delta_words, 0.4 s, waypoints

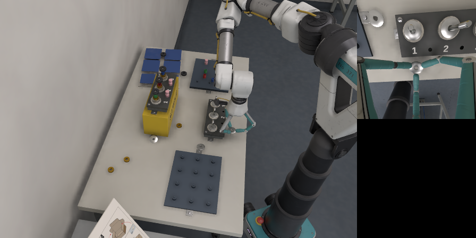R 243 1052 881, 0 100 0, 69 0 73, 27, tips 0 -19 166, 18 10 167, -18 9 167. Base. Camera 1063, 1 74 67, 100 -2 0

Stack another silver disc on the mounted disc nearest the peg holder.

R left 68 up 63 away 10 ccw 3 close 15t500502499i496498498m505498498
